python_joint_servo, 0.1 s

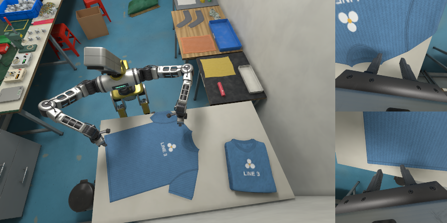R joints 123 46 -124 107 -71 75 -57, 427 -214 915, 0 0 -100, 94 33 0, 49. L joints 120 67 -123 102 -80 83 -78, 425 361 896, 0 0 -100, -95 32 0, 50. Torso joints 330. Base. Camera 894 181 1981, -47 9 -88, 27 96 -4
right.servo_j([2.141, 0.796, -2.171, 1.869, -1.234, 1.308, -0.997])
right.gripper.move(0.049)
left.servo_j([2.087, 1.175, -2.144, 1.779, -1.401, 1.444, -1.364])
left.gripper.move(0.050)
torso.move(0.330)
base.move(0.000, 0.000, 0.000)

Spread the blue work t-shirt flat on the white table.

right.servo_j([2.090, 0.809, -2.189, 1.871, -1.284, 1.265, -0.872])
left.servo_j([2.052, 1.180, -2.167, 1.754, -1.421, 1.397, -1.268])
